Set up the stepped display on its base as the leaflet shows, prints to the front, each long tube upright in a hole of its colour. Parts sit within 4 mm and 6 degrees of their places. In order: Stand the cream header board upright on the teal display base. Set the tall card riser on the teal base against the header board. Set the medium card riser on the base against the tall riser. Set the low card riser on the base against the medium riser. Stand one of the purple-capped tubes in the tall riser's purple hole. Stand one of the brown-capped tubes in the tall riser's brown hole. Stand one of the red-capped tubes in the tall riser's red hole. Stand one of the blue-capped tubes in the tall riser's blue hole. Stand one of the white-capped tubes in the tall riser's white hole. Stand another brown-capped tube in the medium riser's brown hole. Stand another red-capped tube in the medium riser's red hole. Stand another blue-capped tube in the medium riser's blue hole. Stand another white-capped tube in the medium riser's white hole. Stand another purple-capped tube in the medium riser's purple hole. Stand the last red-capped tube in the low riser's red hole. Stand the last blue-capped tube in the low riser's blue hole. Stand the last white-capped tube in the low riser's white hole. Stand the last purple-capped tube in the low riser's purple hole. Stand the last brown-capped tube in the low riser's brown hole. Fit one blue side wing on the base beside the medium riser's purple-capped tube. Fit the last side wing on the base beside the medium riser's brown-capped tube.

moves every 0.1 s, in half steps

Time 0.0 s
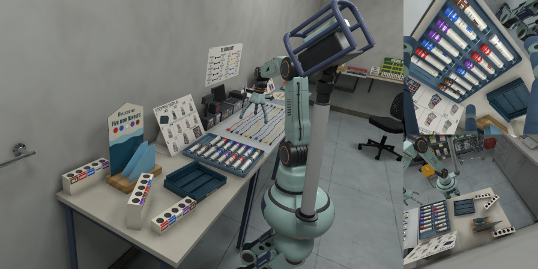C524 R591642648500600501475501403142t500418647i571541647m429541647e606554567

hold
B503502495
B509509483
B518517468
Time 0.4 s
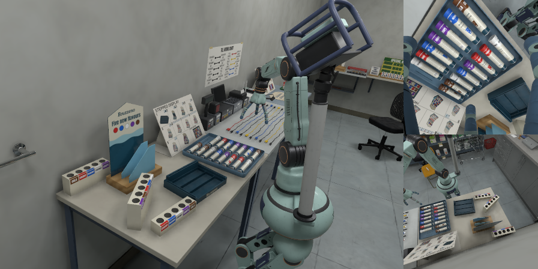C524 R592643648499600500472500404142t500418647i571541647m429541647e605554566

B526523456
B531527447
B531527446
B529525450
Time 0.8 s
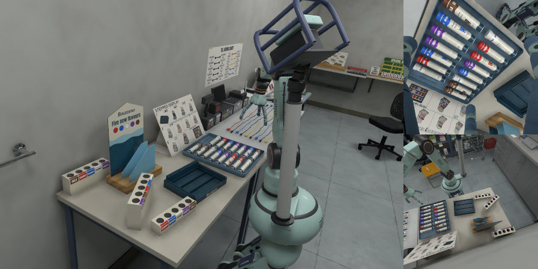C524 R591642643500600501457501410142t500418647i571541647m429541647e593554560

B523520460
B515514473
B506506488
hold
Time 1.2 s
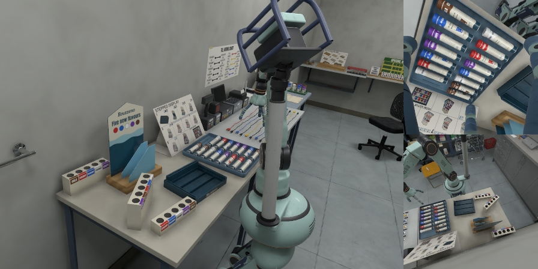C524 R591642641500600501451501413142t500418647i571541647m429541647e586554558

hold
hold
hold
hold
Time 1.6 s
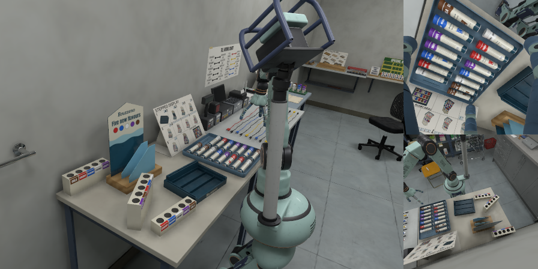C524 R592642641500600501451501413142t500418647i571541647m429541647e586554558

hold
hold
R487496495498504500500t500512500i490494500m510494500
R469492491496508499500
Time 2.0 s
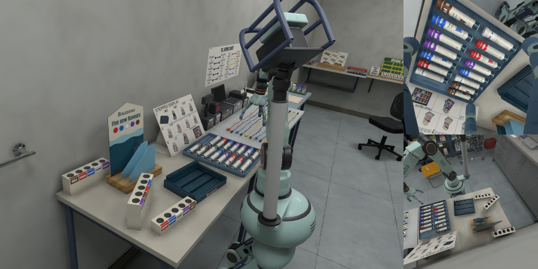C524 R590642640500600500449500414135t500425647i565538647m435538647e586554558

R443488482492516500500t500511500i491495500m509495500
R422484475487522501500t500507499i491495499m509495499
R409480470485526501500t500506500i491495500m509495500
R405478469485528501500t500505500i491495500m509495500
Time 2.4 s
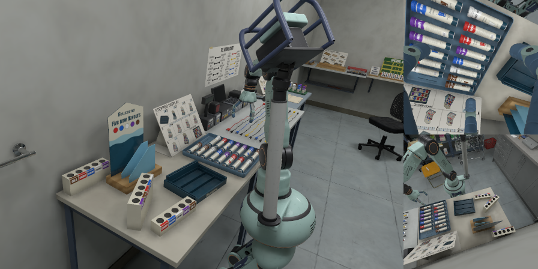C524 R573638634500600491435493424111t500435647i554531647m446531647e583554556

R401476468483528502500t500506500i490494500m510494500
R401478468483528502500t500507500i490494500m510494500
R403480468485528503500t500508500i490494500m510494500
R403480468485528503500t500508500i490494500m510494500
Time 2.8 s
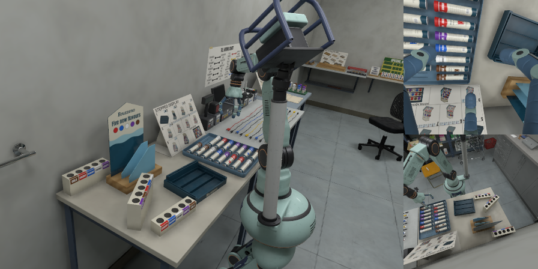C524 R551633626496598481421485441088t500443647i543525647m457525647e580554557

R401478468483530502500t500508500i490494500m510494500
R400478470483530502500t500508500i489494500m511494500
R402480470483528502500t500508500i489494500m511494500
R403480468483528502500t500511500i489494500m511494500
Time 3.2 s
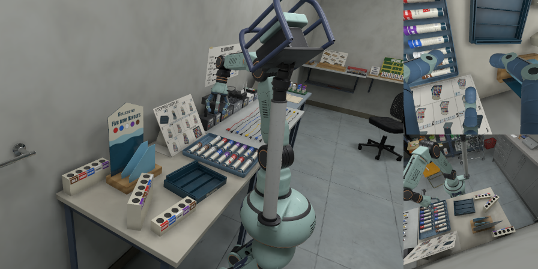C524 R530628618491595470410480462062t500453647i531518647m469518647e575556560

R403478468485528503500t500512500i489494500m511494500
R403480468485528503500t500512500i495497500m505497500
R401480468485530503500t500512500i496497500m504497500
R401480468483530502500t500510500i499499500m501499500
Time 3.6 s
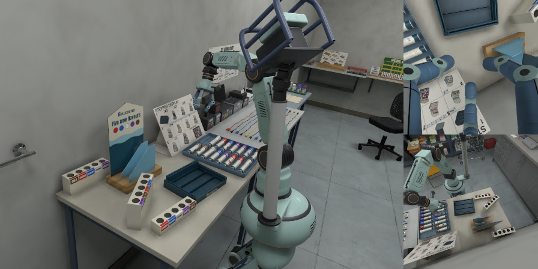C524 R508623610484591463404477485041t500468647i523513647m477513647e569559563

R403478468483528502500t500506498i489494496m511494496
R403480468485528503500t500505500i499500500m501500500
R401480466485530503500t500506498i492496497m508496497
R403480468485530503500t500512496i488493494m512493494
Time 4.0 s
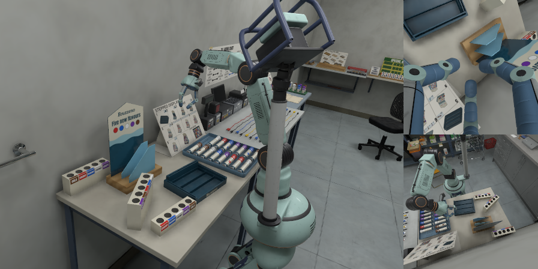C524 R486619602475587457403476508026t500476646i517510645m483510645e562562565

R405480469485528503500t500500501i503502501m497502501
R403480468485528503500t500497502
R401480468485530503500
R401478468485530503500
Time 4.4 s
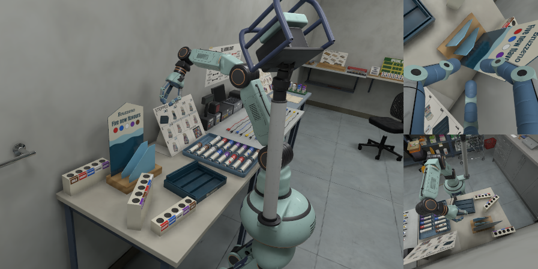C524 R465614594465582454407479531032t500475647i520512646m480512646e553567567

R403478468485530505500
R403480468485530505500
R401480468485530503500
R401480468485528503500
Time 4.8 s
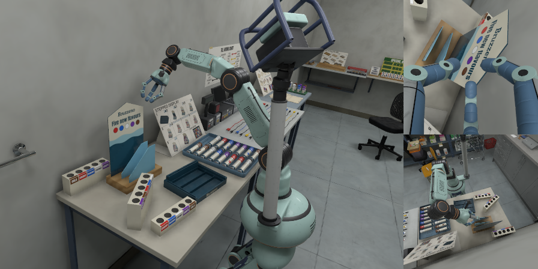C524 R444609586455576454417483553033t500475647i521513647m479513647e544573567

R410482470485526503500
R425484478487522503500
R448488485491516502500
R469494491495510503500
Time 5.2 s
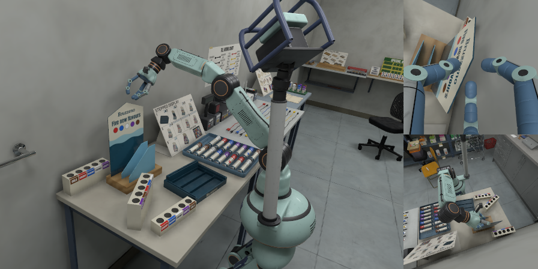C524 R430606581449573454425488565033t500475647i521513647m479513647e535581568

R484496496
R496498499500502502500
hold
R500500500
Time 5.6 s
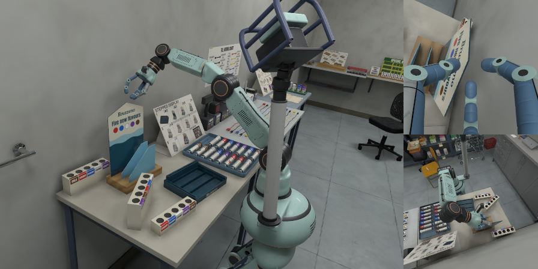C524 R429605581447572455426487566033t500475647i521513647m479513647e535581567

hold
R494504501
R489510502500498498500
R484518500499496498500
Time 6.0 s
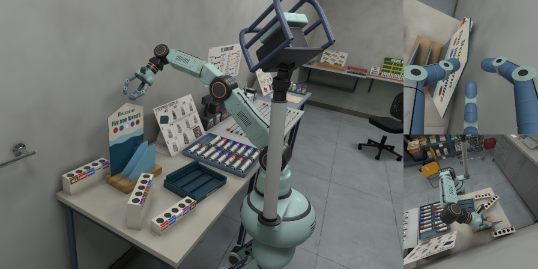C524 R427607581448572454425488565033t500475647i521513647m479513647e533584568

R482524498497496497500
R485530492497496497500
R490532489497496497500
R493534488497496495500
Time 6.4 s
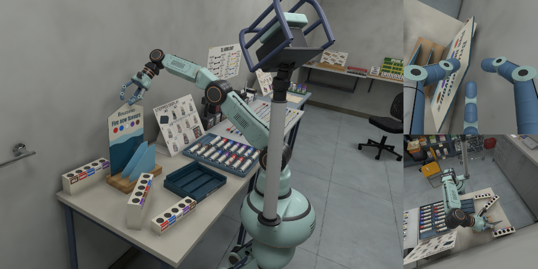C524 R424614579452572451423491563033t500475647i521513647m479513647e529590569

R495532488499496496500
R498526489499496498500
R500518492
R501508496
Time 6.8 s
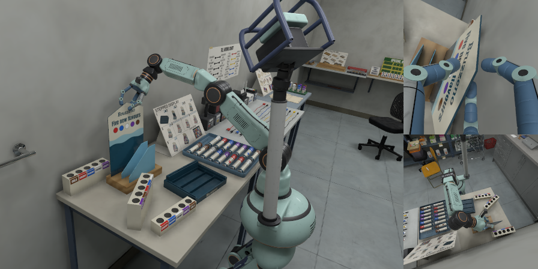C524 R424619577454573449421493562033t500475647i521513647m479513647e528590569

hold
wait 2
Rt500505500i496497500m504497500
hold
Rt500505500i496497500m504497500
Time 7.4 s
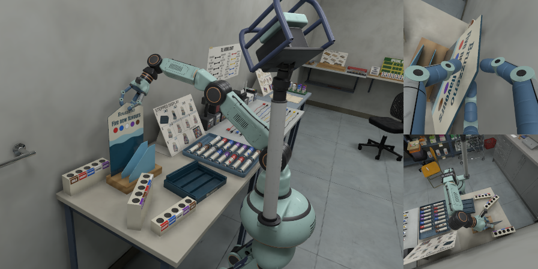C524 R424619577454573449421493562027t500479647i519511647m481511647e528590569

Rt500505500i495497500m505497500
Rt500505500m505498500
Rt500505500i495497500m505498500
Rt500505500i495497500m505497500
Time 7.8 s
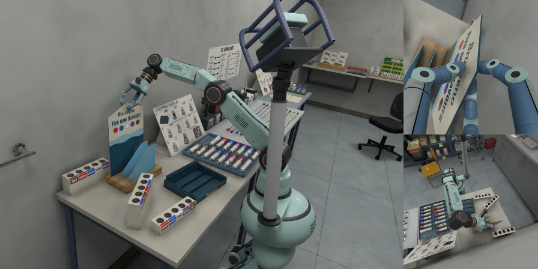C524 R424619577454573449421493562016t500484647i514508647m486508647e528590569

Rt500505500i495497500m505497500
Rt500505500i495497500m505497500
Rt500505500i495497500m505497500
Rt500500499i495497500m505497500
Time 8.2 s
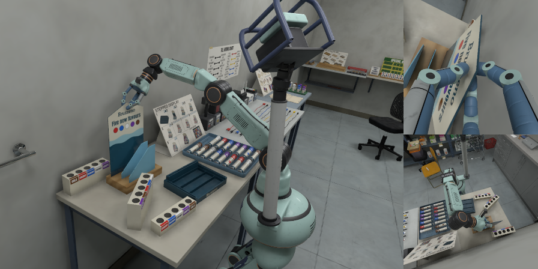C524 R424619577454573449421493562006t500489647i509506648m491506647e528590569

Rt500500499i494496499m505496499
Rt500509495i489493493m510493493
Rt500518491i481489485m519488485
Rt500524486i475485478m525485478
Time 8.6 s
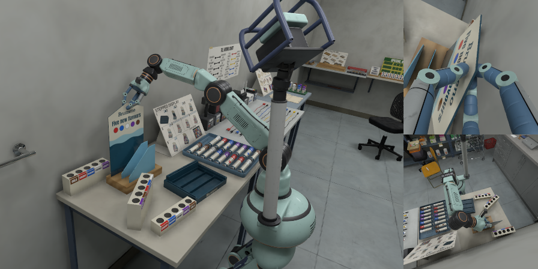C524 R424619577454573449421493562000t500490646i506504647m494504647e528590569

hold
hold
hold
R505496497500498500500
R510490492499496498500
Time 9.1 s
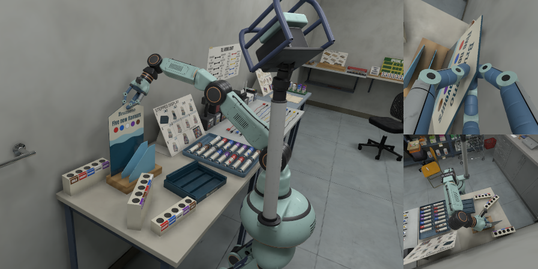C524 R425618577455573449421493561000t500491646i505504646m495504646e528590569

R517482488499492498500
R522476485499488498500
R527470482499486498500
R527468482499488498500
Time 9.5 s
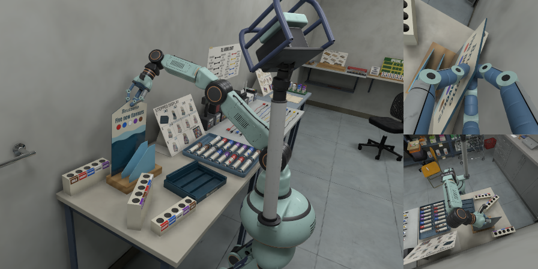C524 R430612573461573444416495554000t500491646i505504646m495504646e529589568

R525462483500492500500
R522456487503496505500
R527444490506500508500
R537434492512502511500
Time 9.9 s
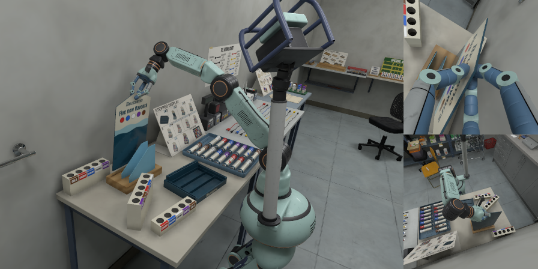C524 R436602571458573446415490552000t500491646i505504646m495504646e534581566

R549422493517504514500
R557414495519504517500
R562416498513504513500
R567420502506502510500
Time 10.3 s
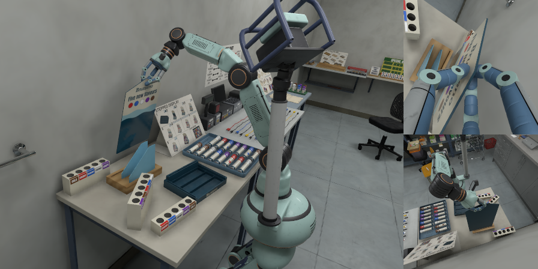C524 R448583570448573456419475553000t500491646i505504646m495504646e550565558

R572424507495500503500
R577436512487498495500
R581456515482494488500
R585478516482490481500
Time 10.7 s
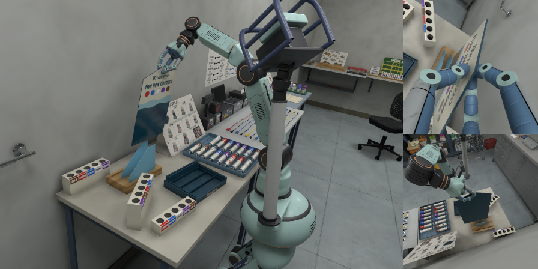C524 R466571573453571448417483553000t500491646i505504646m495504646e559561558

R585512512489490479500
R583544508495492478500
R576566502498498481500
R566578499500506484500
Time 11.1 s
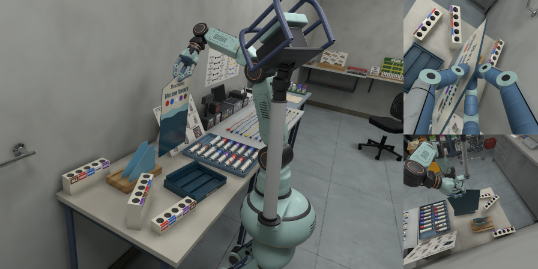C524 R483582575464575444414497551000t500491646i505504646m495504646e567557555

R558576499501512488500
R548566499500514490500
R535552498502512492500
R523540499501508494500
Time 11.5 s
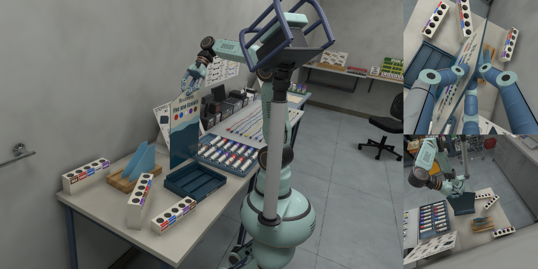C524 R493596574464577448419502559000t500491646i505504646m495504646e576553547

R512524501
R504514501
R500510500
R500510500
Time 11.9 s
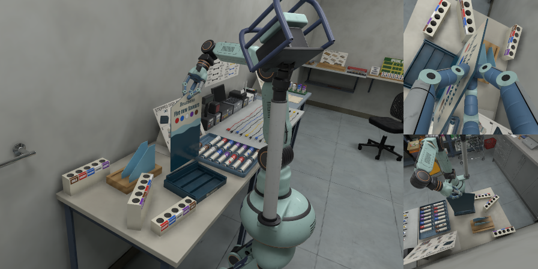C524 R494599575464577448420503559000t500491646i505504646m495504646e577552546

R500508500
R500506500
R500504500
hold
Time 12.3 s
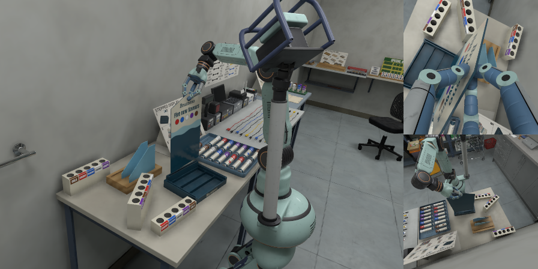C524 R494600575464577448420503559000t500491646i505504646m495504646e577552546

hold
R500500500
hold
hold
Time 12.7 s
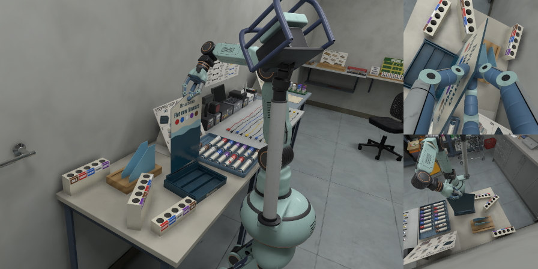C524 R494600575464577448420503559000t500491646i505504646m495504646e577552546

hold
R500502502500502500500
R497504503
R495506505
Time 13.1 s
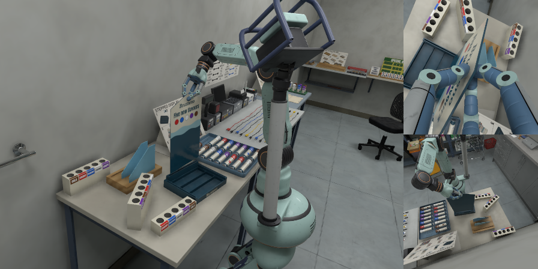C524 R493601575464577448420503560000t500491646i505504646m495504646e577552546

R494510507500502500500
R494510509
R496508507
R497506505500502500500
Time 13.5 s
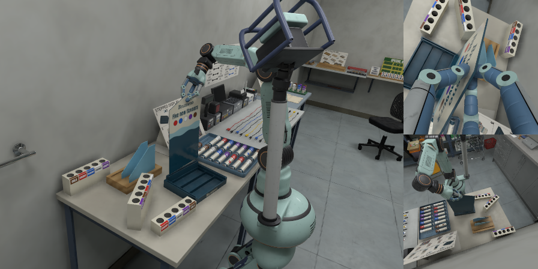C524 R492603577463577449421503561000t500491646i505504646m495504646e576553547

hold
hold
R500500500
hold
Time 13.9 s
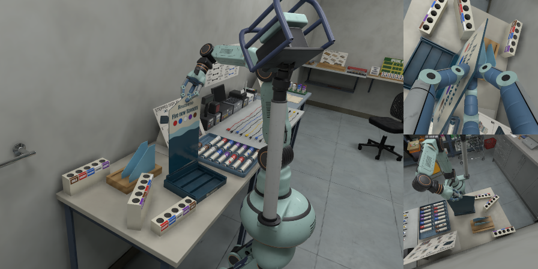C524 R492603577463577449421503561000t500491646i505504646m495504646e576553547

hold
hold
R500502500
R500504500
R500508500
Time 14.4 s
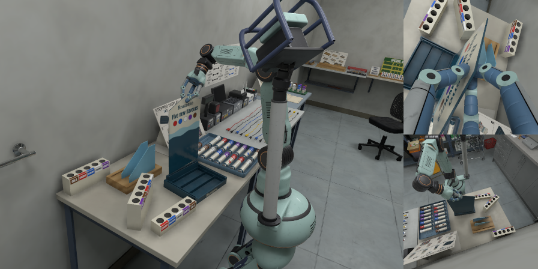C524 R492604577463577449421503561000t500491646i505504646m495504646e576553547

R500510500
R500510498
R499510498
R498508500
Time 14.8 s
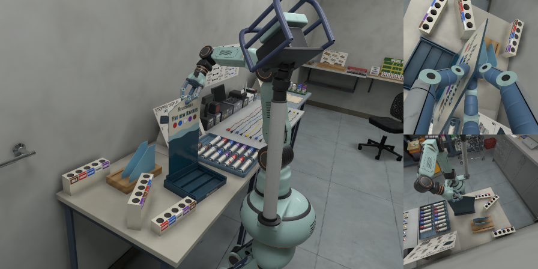C524 R492606577463577449421503561000t500491646i505504646m495504646e576553547

R500506500
hold
hold
hold
R500502500
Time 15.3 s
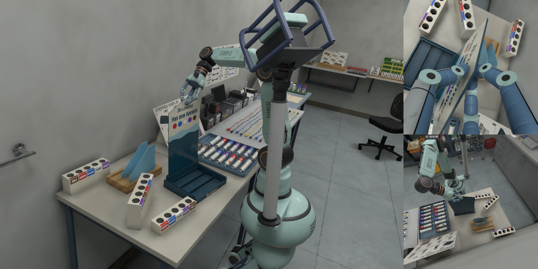C524 R492607577463577449421503561000t500491646i505504646m495504646e576553547

R498504500
R498508500
R500512498
R504514499500500502500
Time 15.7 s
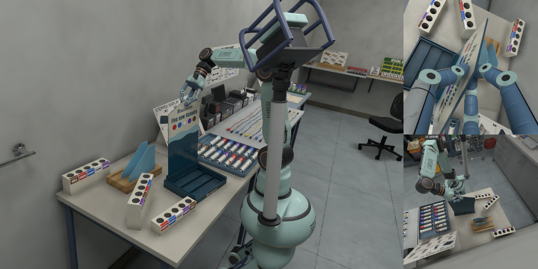C524 R492608576463577449421503561000t500491646i505504646m495504646e576553547

R508516502
R509516504499500504500
R511516505499500504500
R512518503499498504500
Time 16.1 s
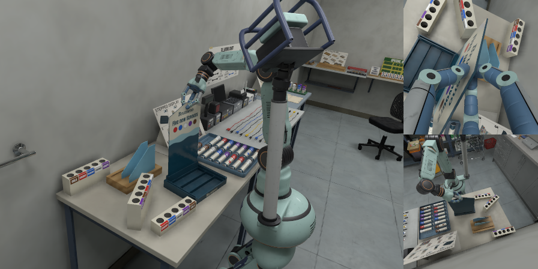C524 R493612577461576448421501561000t500491646i505504646m495504646e577553547

R512518503499498504500
R511518505499500504500
R509516504
R507516504500500502500
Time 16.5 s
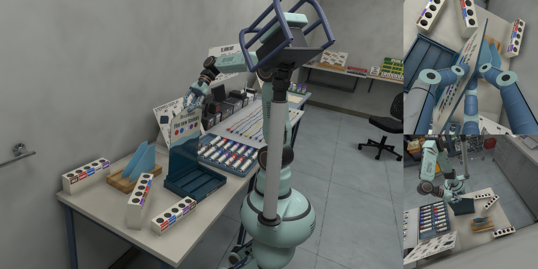C524 R496616578459575447421499561000t500491646i505504646m495504646e577553547

R505518503
R501514502
R500508502
hold
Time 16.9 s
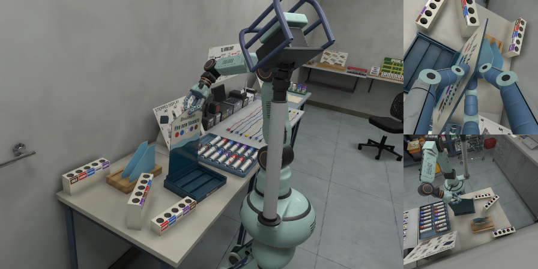C524 R496619579459574447421499561000t500491646i505504646m495504646e577553548

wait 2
Rt500516491i482489486m518489486
Rt500506497i493496496m507496496
Rt500499500i501500500m499500500
Rt500497500i503501500m497501500
Rt500495500i504502500m496502500
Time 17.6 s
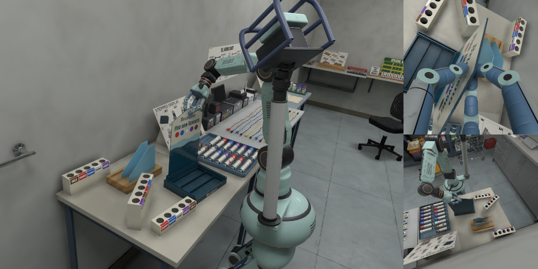C524 R496619579459574447421499561004t500488647i507505646m493505646e577553548

Rt500488500i510505500m490505500
Rt500488499i511505500m490505500
Rt500495500i508504500
hold
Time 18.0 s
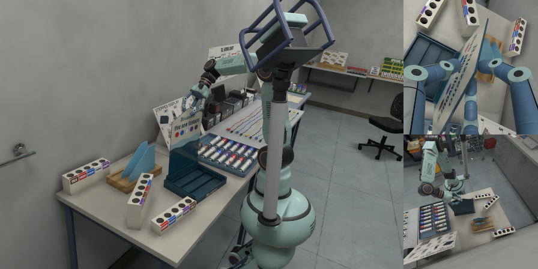C524 R496619579459574447421499561025t500477646i517510646m483510646e577553548

hold
hold
hold
R501494502
R505486505
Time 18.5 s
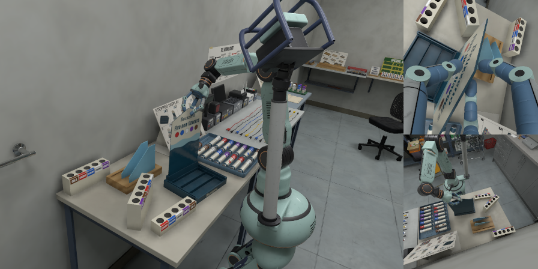C524 R497618579459574447421499561025t500479647i518510646m482510646e577553548

R508474508498500500500
R508464510
R506458510500498500500
R501456504501494502500
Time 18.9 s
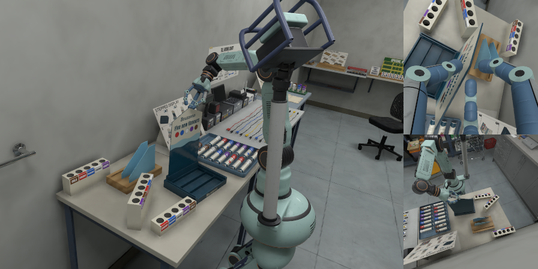C524 R498610581459574447420499560025t500479647i518510646m482510646e578553548

R485458486507486504500
R466464463511476505500
R448472444515468508500
R440484432519462509500
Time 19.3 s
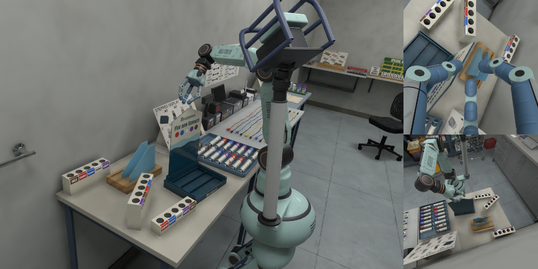C524 R490603571467578447410490542025t500479647i518510646m482510646e576553547

R447502430520462509500
R453518431520462509500
R461538431521462507500
R469554433521466507500
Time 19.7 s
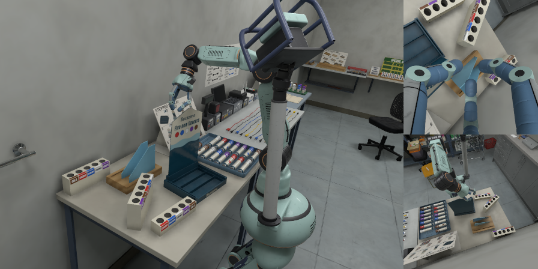C524 R481609556477585452403480512026t500479647i518510646m482510646e572554546

R475566434523466506500
R477574435523466506500
R477574435523466506500
R477576435523466506500
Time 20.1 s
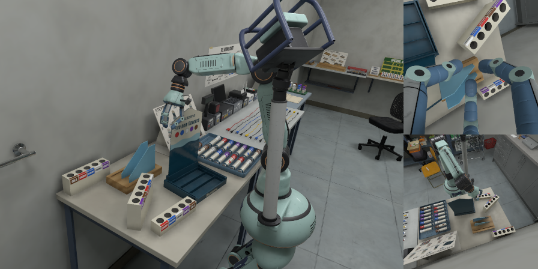C524 R476625542484591463404477483026t500479647i518510646m482510646e569554543

R479574435523468506500
R479576433523466506500
R479574435523466506500
R479576435523466506500
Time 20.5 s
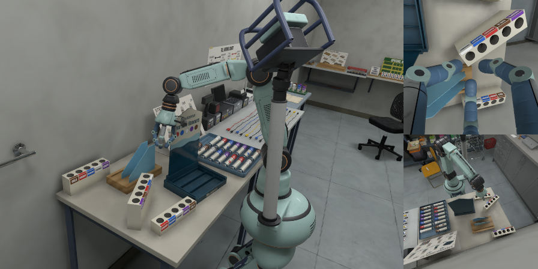C524 R471642527489596476414479454026t500479647i518510646m482510646e562556540

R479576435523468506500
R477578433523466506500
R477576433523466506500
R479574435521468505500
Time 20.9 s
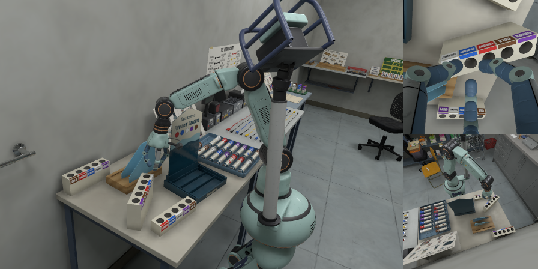C524 R467660513489599491429486431026t500479647i518510646m482510646e552560534

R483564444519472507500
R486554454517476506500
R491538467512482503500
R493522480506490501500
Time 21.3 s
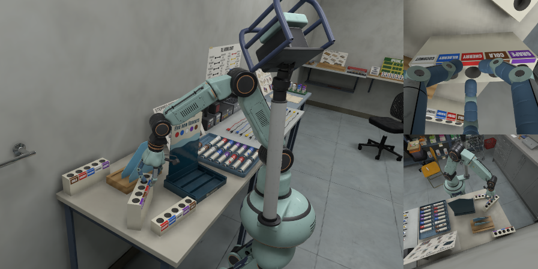C524 R464670504487599500442493419026t500479647i518510646m482510646e544565527

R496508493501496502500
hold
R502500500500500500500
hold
